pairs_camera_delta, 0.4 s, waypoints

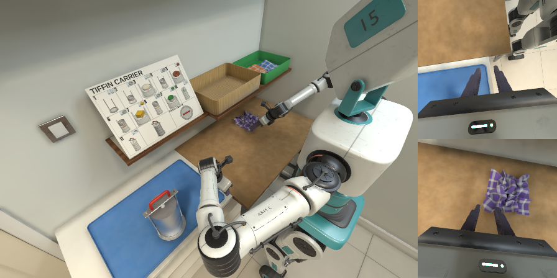R 305 -86 1293, -37 31 87, 71 -51 49, 43. L 68 237 888, 27 53 80, 70 46 -54, 39. Base. Camera 900, -5 -73 -69

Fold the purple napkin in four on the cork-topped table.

R: position x=+31 y=-25 z=+22 rotation rx=-0.6 ry=-0.2 rz=+0.3 grip=-3 | L: position x=+0 y=+0 z=+0
